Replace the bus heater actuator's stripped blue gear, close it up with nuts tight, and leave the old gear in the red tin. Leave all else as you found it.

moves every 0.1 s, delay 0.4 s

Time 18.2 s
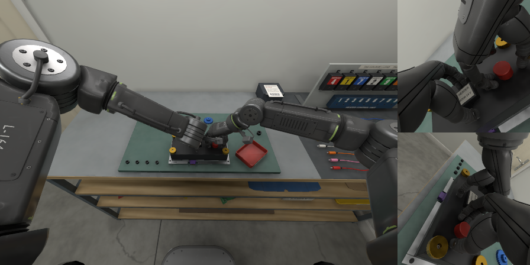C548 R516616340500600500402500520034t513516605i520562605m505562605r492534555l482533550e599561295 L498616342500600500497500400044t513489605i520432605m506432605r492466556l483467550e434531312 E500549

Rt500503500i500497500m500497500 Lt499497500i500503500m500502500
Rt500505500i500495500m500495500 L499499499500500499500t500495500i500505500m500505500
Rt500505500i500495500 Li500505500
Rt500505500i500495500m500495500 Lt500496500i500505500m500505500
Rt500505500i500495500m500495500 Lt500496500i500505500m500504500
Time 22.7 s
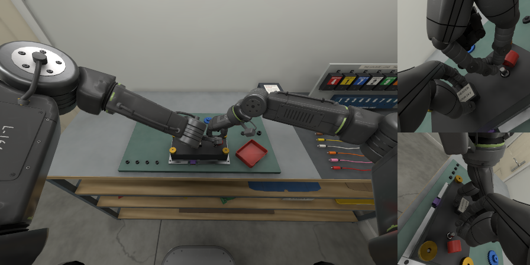C548 R516608340500600500402500521007t513532602i520553606m505552605r492533554l482533549e599557295 L498616343501600500497500400024t513475604i519439605m506439605r491465547l482465543e433532312 E500549

R500504499i500499500
R500508499t500501500m501500500
R500512499i499499500m501499500
R500513498t500501500
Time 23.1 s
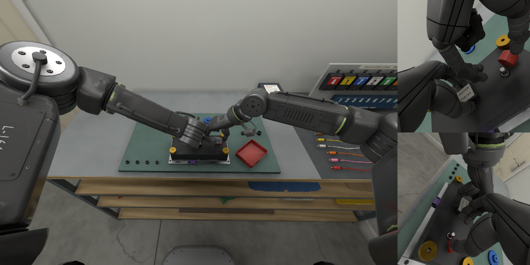C548 R516608340500600500402500521036t512515604i521564606m504563606r492533555l482533550e599557295 L498616343501600500497500400024t513475604i519439605m506439605r491465547l482465543e433532312 E500549

R500514498
R500513499
R500510499
hold
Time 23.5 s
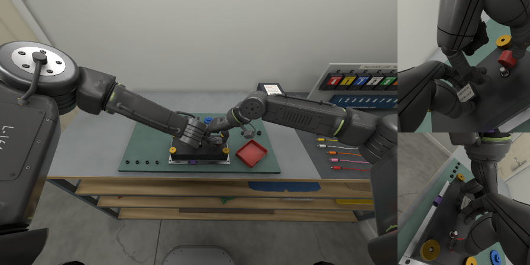C548 R516611340500600500402500521035t512515604i520563606m505563606r492533555l482533550e599558295 L498616343501600500497500400024t513475604i519439605m506439605r491465547l482465543e433532312 E500549

hold
hold
hold
hold
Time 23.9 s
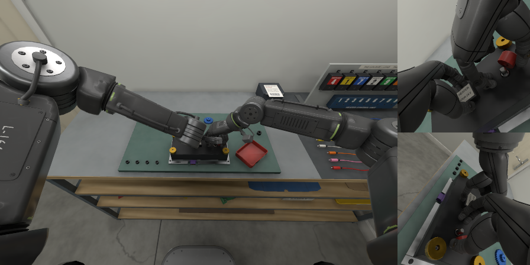C548 R516615340500600500402500521034t512516604i520563606m505562606r492533555l482533550e599560295 L498616343501600500497500400024t513475604i519439605m506439605r491465547l482465543e433532312 E500549

hold
R500500500
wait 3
L500500500500500501500t505464481i499519494m499518493r500499500
R500499499500499500500t500502501i500496500m500496500 Lt506460476i498523493m499521492
Rt500504501i500494500m500494500 Lt506459474m499521491
Rt500505500i500494500m500494500 Li498523492
